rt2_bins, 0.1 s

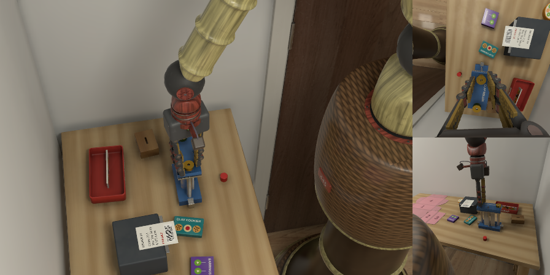R 497 -132 162, -1 0 -100, 100 5 -1, 32. Camera 749 713 1359, -21 -59 -78, -95 32 0

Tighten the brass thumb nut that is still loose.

0 128 128 128 128 128 174 193
